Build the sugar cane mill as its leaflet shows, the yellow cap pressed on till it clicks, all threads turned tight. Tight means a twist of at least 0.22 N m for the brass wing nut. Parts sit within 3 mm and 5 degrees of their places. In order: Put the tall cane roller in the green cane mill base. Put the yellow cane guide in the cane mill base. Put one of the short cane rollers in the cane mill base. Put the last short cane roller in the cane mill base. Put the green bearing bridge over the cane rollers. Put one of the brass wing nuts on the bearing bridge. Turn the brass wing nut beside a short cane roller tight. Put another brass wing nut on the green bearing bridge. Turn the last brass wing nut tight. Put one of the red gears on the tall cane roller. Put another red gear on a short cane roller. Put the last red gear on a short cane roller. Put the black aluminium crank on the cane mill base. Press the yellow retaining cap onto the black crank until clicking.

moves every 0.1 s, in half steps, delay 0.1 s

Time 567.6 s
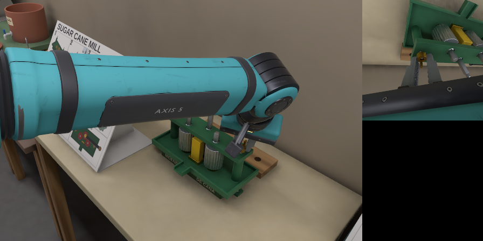C535 R544616390505590543404492528017

hold
hold
hold
R497498497488502501500
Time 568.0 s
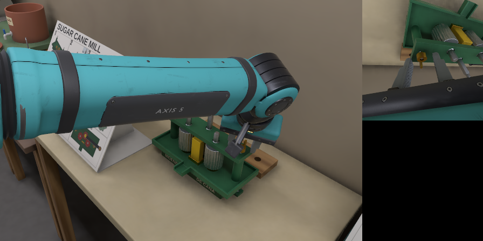C535 R544616391504590543404491527040

R496502495464504504500
R498504494440504507500
R498504494425504508500
R500502494433502506500
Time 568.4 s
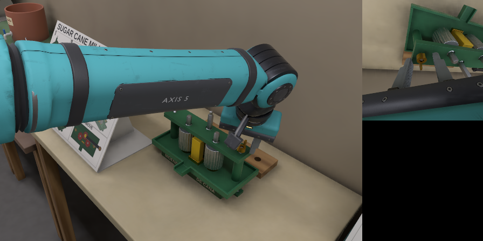C535 R544617390502597525405494530040

R498498494455502504500
hold
hold
hold
